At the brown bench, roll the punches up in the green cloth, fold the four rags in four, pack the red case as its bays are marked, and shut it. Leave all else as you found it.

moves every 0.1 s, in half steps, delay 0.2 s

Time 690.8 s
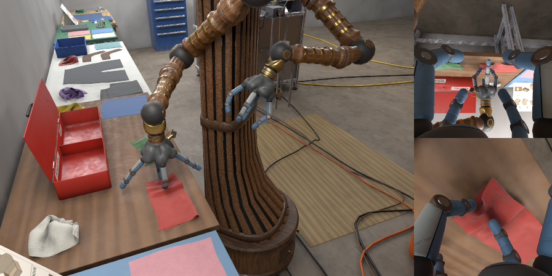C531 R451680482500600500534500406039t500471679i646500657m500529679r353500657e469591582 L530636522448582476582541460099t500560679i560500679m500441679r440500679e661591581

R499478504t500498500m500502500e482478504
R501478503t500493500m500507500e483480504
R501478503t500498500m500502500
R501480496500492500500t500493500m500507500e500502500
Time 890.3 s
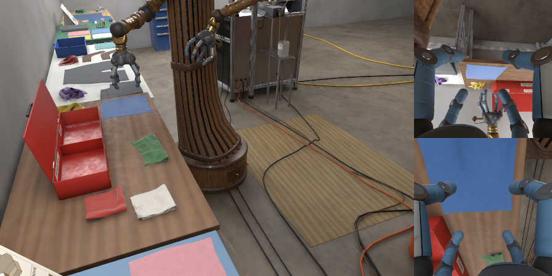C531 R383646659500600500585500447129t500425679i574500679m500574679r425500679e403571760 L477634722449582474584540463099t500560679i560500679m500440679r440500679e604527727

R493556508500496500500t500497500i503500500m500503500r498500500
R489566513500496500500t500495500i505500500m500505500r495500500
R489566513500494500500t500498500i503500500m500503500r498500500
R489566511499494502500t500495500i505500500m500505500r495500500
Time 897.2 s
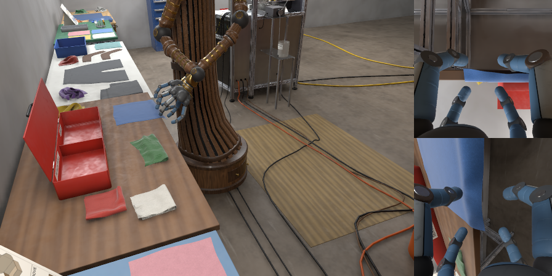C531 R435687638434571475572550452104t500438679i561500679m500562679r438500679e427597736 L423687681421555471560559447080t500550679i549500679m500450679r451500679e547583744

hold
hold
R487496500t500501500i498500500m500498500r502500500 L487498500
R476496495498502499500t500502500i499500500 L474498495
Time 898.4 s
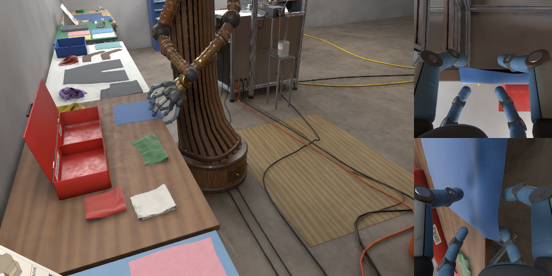C531 R425686635434571476571550451100t500440679i560500679m500559679r441500679e425596736 L413687678421555472560559447080t500550679i549500679m500450679r451500679e533581744

R504484500t500501500i499500500m500499500r501500500 L502478501
R506482500t500505499i494500499m500494499r506500499 L503478503t500497500i497500500m500503500r503500500
R506486500t500502500i499500500m500498500r502500500 L502484505t500496499i495500499m500505499r505500499
R504492500t500504500i496500500m500495500r504500500 L502490507t500492497i489500496m500510497r510500497
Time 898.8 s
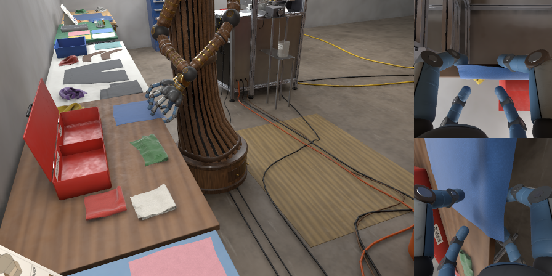C531 R424684634434571476572550451095t500442679i557500678m500557679r443500679e424596736 L411685678421555471561559447078t500549679i549500679m500451679r451500679e534580742

R504494500t500504501i497500501m500496501r504500501 L500492504t500492498i489499497m500510497r510500497
R504492500 L500492504i491500498m500508498r508500498
R504492500t500505500i496500500m500495500r505500500 L500492504t500495499i492500498m500506498r507500498
R504492500t500506500i495500500m500494500r505500500 L500490504t500495499i492499498m500507499r507500499
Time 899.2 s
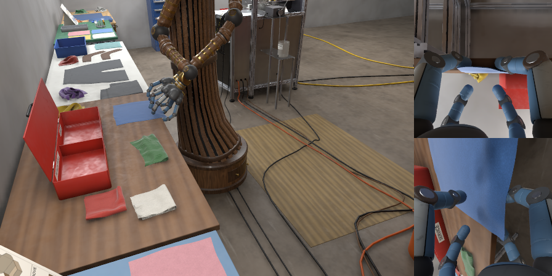C531 R426682634434571476572550451085t500447679i553500678m500552679r448500679e424596736 L412682678421555471561559447062t500541677i541500677m500460677r460500677e537579741

R504492500t500506500i495500500r505500500 L500490504t500494498i492499497m500507498r507500498
R504492500t500505500i495500500m500495500r505500500 L500492504t500494498i492499498m500507498r507500498
R504492500t500504500i495500500m500495500r505500500 L500492504t500494499i492499498m500507498r507500498
R504492500t500505500i495500500m500494500r505500500 L502492507t500495499i493500498m500507498r507500498
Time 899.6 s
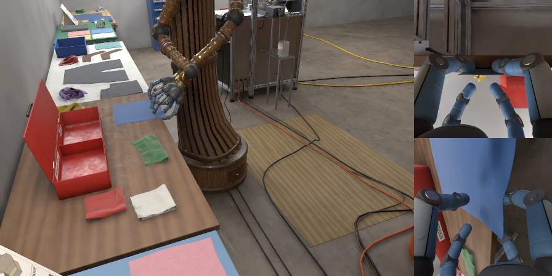C531 R427680633434571476571550451072t500454679i547500679m500546679r454500679e425596736 L412680679421555471561559447047t500535676i533501675m500468675r468500675e539578740

Rt500504500i495500500r505500500 L502494505t500495499i494500498m500506498r506500498
R502496501t500505500i495500500m500494500r505500500 L500496504t500495499i494500499m500505499r505500499
R504496501t500504500i495500500r505500500 L500496504m500504499r504500499
R504496501t500505500i495500500m499493499r505500500 L500496506t500497500i496500500m500504500r504500500
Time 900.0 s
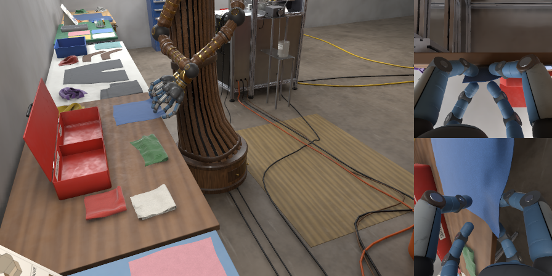C531 R427679633434571476572550451062t500459679i542500679m500541679r459500679e425596736 L412679679421555471561559447034t500529675i525500673m500475673r475500673e541578739

R502496501t500504500i495500500r504500500 Lt500497500i497500500m500504500r504500500
R502496501t500502499i498500499r503500499 L500498504t500497500i497500500
R504496501t500506498i492500497m500491497r509500497 L502496505t500497499i496500499m500503499r504500499
Rt500505500i496500500m500496500r505500500 Lt500497499i496500499m500503499
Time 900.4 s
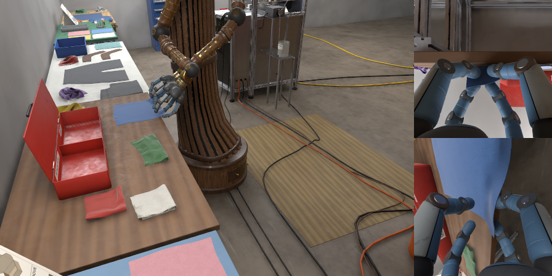C531 R428679632434571476572550451049t500466679i536500679m500534679r465500679e425596736 L412679680421555471561559447023t500523674i519500672m500480672r481500672e541578739

R504498501t500503501m500497501 L500496504t500497499m500503499r503500499
R504498500t500503501i499500501m500498501r502500501 Lt500498500i498500500
Rt500504500i496500500m500496500r504500500 L500498504t500498500i498500500m500502500r502500500
R502498501t500505500i496500500m500495500r505500500 L500500506t500500501i501500501m500500501r499500501
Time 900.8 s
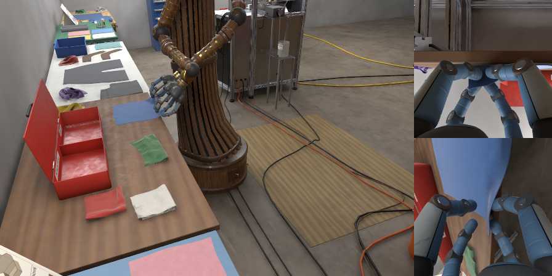C531 R429678632434571476571550451039t500471679i531500678m500529678r471500678e426596735 L412678680421555471561559447016t500520673i515500671m500484671r485500671e542578739

R502500501t500504500i496500500m500495500r505500500 Lt500503503i505500503m500495504r495500504
R502500501t500505500i496500500m500495500r505500500 L500500504t500504503i506500504m500494504r493500504
R502500501501500498500t500504500i496500500m500496500r505500500 L500502504501500498500r495500503
R504500500t500505500i496500500m500495500r505500500 Lt500500501i501500501m500499501r499500501
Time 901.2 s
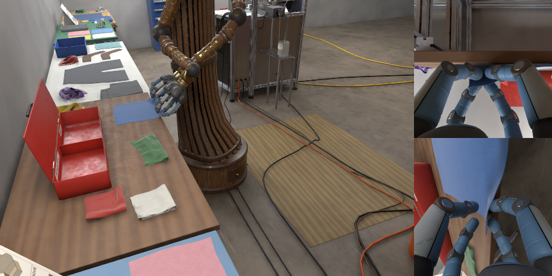C531 R429678632434571476571550451029t500476679i527500678m500524679r475500679e426597735 L412678681421555471561559447016t500519674i516500673m500484672r484500672e542578739

Ri496500500m500496500r504500500 L500500504
R502500501501500498500t500505500i496500500m500495500r505500500 L500500506501500498500
R502500501i495500500m500496500r504500500 Lt500499500i499500500m500501500r501500500
R502500501t500505500i495500500m500495500r505500500 L499500504r501500500
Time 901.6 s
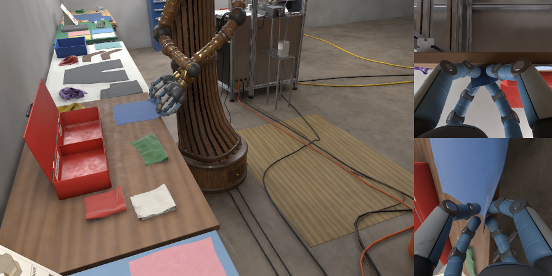C531 R430679631434572476572549451019t500481679i523500679m500520679r480500679e427597735 L412679681422555471561559447022t500522676i520500675m500480675r480500675e542578739

R502500501i495500500m500496500r504500500 L500502504i499500500m500501500
R502500501499500497500t500505500i495500500m500494500r506500500 L500502504499500497500t500499500i499500500m500501500r501500500
R502500501t500505500i495500500m500494500r506500500 L500500504i499500500m500501500r501500500
R502500501501500498500t500506500i494500500m500493499r507500499 L500500504501500498500i499500500m500501500
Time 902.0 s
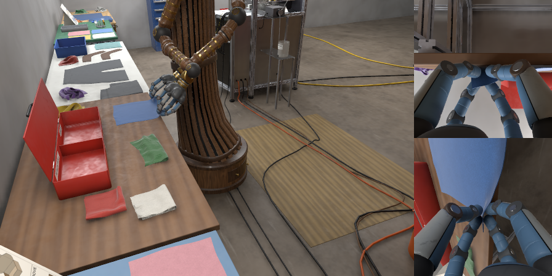C531 R430679631435572476572549451008t500487679i518500679m500514679r486500679e427597734 L412679682422556472561559447020t500520677i519500675m500481675r481500675e542577739

Rt500507499i493499499m499490500r510500500 Lt500499500i499500500m500501500r501500500
Rt500509499i492499498r510501499 Li499500500m500501500r501500500
Rt500511497i492499496m499490494r512501496 Li499500500m500501500
Rt500514493i484499492m499480491r520501491 Lt500499500i499500500m500501500r501500500
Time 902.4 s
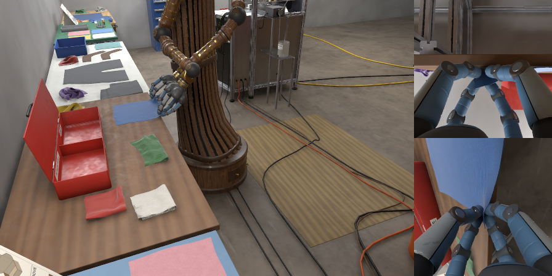C531 R431680631436573476573548451005t500489682i516501681m501513683r488499683e427597734 L412680682423557472562558448018t500519677i518500675m500482675r482500675e542577738

Rt500517489i477497487m498473486r527501486 Li499500500m500501500r501500500
Rt500519488i475496485m498470484r530500484 Li499500500m500501500
R501498503t500519488 L501498503t500499500i499500500m500501500r502500500
Rr529502484 Li499500500m500501500
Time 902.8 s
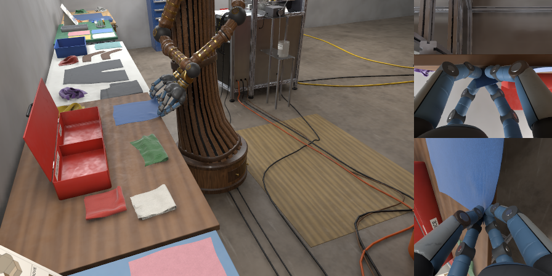C531 R431680631436573476573548451001t500490682i515503681m502511684r489499684e427597734 L412680682423557472562558448016t500518677i517500675m500483675r483500675e542577738

R501496503 L501498503i499500500m500501500
L501498503t500499500i498500500m500502500
Lr501500500
Lt500499500
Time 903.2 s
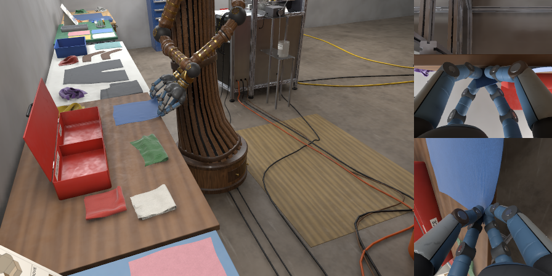C531 R431679631436573476573548451000t500490682i514503681m502510684r489498684e427597734 L412680682423557472562558448014t500518677i516500675m500484675r485500675e542576738

Rt500521488i473497484m498470483r531502482 L499496502t500498499i498500499m500502499r503500499
R499494502m498469483r532502482 L501494503t500498499i498500499m500502499
R499490502t500521487 L501492503t500498499m500502499
R501488503 L500490504i498500499m500502499
R501490503t500522487 L499490504
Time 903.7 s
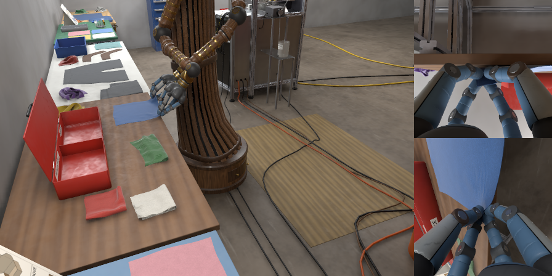C531 R431679631436573476573548451000t500490682i514502681m502509683r489498684e427597734 L413679682423557472562558448010t500516676i514500675m500486675r487500675e542576738

R501490503 L501492503
R499490502 L501492503
R499490502 L501490503
R499492502
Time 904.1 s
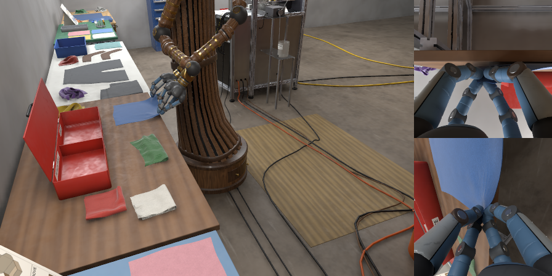C531 R431677631436573476573548451000t500489682i514502681m502508683r489497684e427597735 L413677682423557472562558448009t500515676i513501675m500486675r487500675e544575737

L501496503
hold
hold
hold
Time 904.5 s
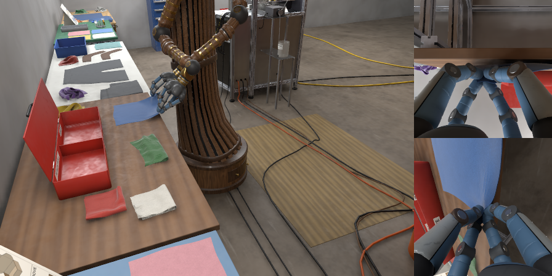C531 R431676631436573476573548451000t500489682i514502681m502508683r489497684e426597735 L413676683423557472562558448009t500515676i513501675m499486675r487500675e544574736

R499476502 L499478502498500506500
R499454504500498500500 L497456501496498509500
R499444504501496498500 L499448504496496511500
R497446503e480488503 L499448504495496513500
R497446501500498500500 L497450503495498513500t500498500i497499499m501503499r503500499
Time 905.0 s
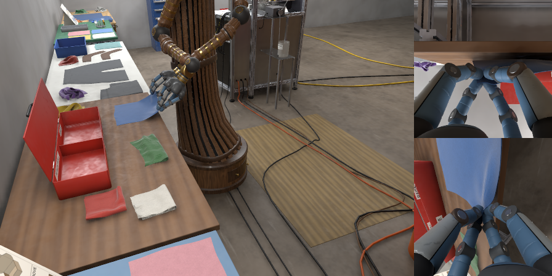C531 R431671631436573476573548452000t500489682i514502681m502508683r489497684e425596736 L412671682421554471561559447009t500515676i513501675m499486675r487500675e548575737

R497448501500496500500 L496450500495498513500i498499499m501502499r502500499
R494448500501496498500 L495450502495496513500
R494448500501494498500 L496450500493496514500t500498499i497499499m500503499r503501499
R493446502501494498500 L495450502492496516500
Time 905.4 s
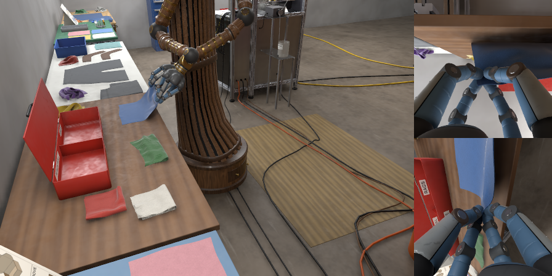C531 R430660631438574475575547454000t500489682i514502681m502508683r489497684e421593737 L412660682418546467556563447008t500514676i513501675m500486675r487499675e555579741

R493446502501494498500 L495450502492496516500t500496498i494499497m501506497r506501497
R491448501501494498500 L495450502492498516500t500497499i496499498m501504498r504501498
R491448501501492498500 L496452500494496517500
R492448499500492500500 L493450502494496517500t500498499i498499499m501502499r503501499
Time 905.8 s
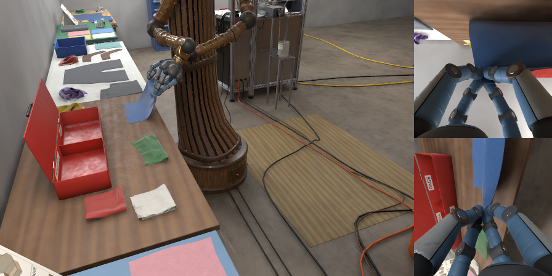C531 R429648630441576472578546458000t500489682i514502681m502508683r489497684e417591739 L411649682414535463551566445007t500514676i512501675m499487675r487499675e559585748

R494448500500494500500 L494452500493496514500t500497498i495499498m501505498r505501498
R496454500 L496458500494498511500t500498499i497499499m501503499r503501499
R496462500 L497464501497500507500
R497466501500500500500 L497464501497500507500
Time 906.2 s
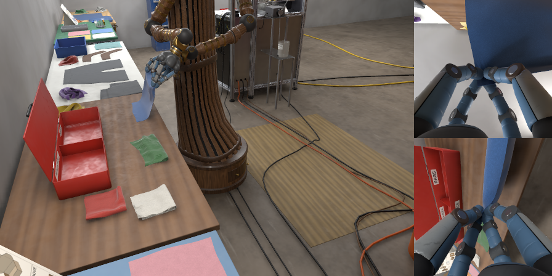C531 R428637630443576470581546463000t500489682i514502681m502508683r489497684e414588740 L409638681412524459545569443007t500514677i512501675m499487675r487499676e560591756

R497466501 L497464501497500507500r504501498
R497464501 L497466501498500506500
R496464500e493496489 L497466503496500505500
R497464501 L497466503496500505500
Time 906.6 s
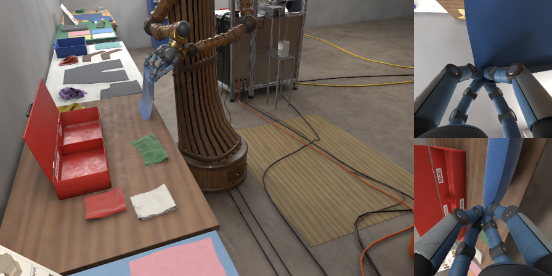C531 R427629630443577470581545463000t500489682i514502681m502508683r489497684e413588740 L408630681411518459542570442007t500514677i512501676m499487676r487499676e561591757

R497466501 L497466501498500506500
R497464501 L497466501498500506500
R497466501 L497468501498500506500
R497480503 L499480502
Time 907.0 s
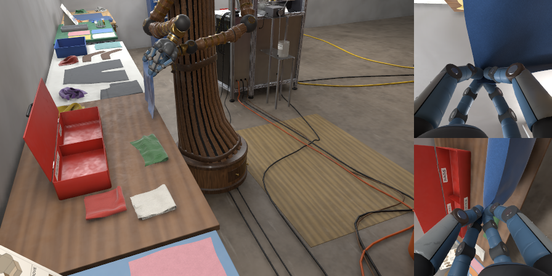C531 R426622629443577470581545463000t500489682i514502681m502508683r489497684e412587738 L408623681410515458539570440007t500514677i512501676m499487676r487499676e562591757

R499492502
hold
hold
hold
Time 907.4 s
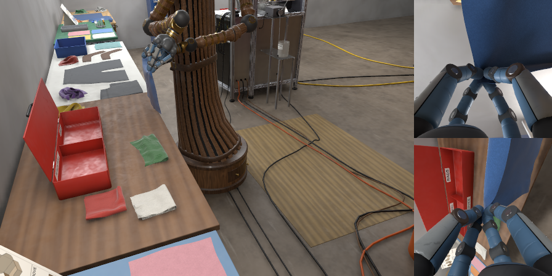C531 R425617629443577470581545463000t500489682i514502681m502508683r489497684e412587737 L407619681410512458538570440007t500514677i512501676m499487676r487499676e562591757

hold
hold
hold
hold
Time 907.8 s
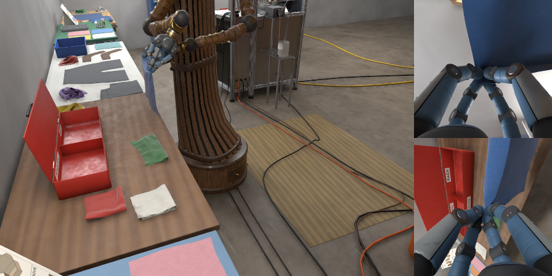C531 R425617629443576470581546463000t500489682i514502681m502508683r489497684e412587737 L407619681410512458537570440007t500514677i512501676m499487676r487499676e562591757

hold
hold
hold
hold
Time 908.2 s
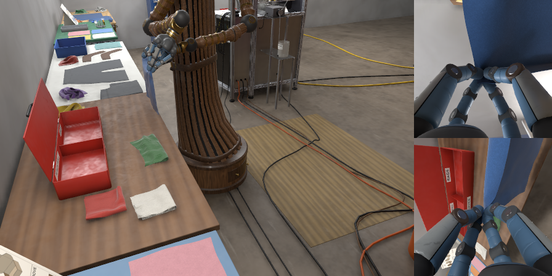C531 R426617629443576470581546463000t500489682i514502681m502508683r489497684e412587737 L407619681410512458537570440007t500514677i512501676m499487676r487499676e562591757

hold
hold
hold
hold
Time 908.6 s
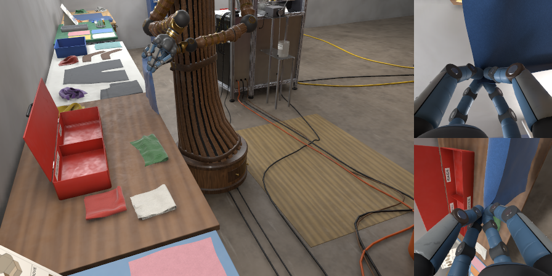C531 R426617629443576470581546463000t500489682i514502681m502508683r489497684e412587737 L407619681410512458537570440007t500514677i512501676m499487676r487499676e562591757

hold
hold
hold
hold
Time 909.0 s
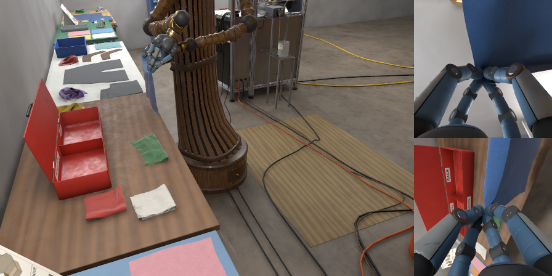C531 R426617629443576470581546463000t500489682i514502681m502508683r489497684e412587737 L407619681410512458537570440007t500514677i512501676m499487676r487499676e562591757

hold
hold
hold
hold
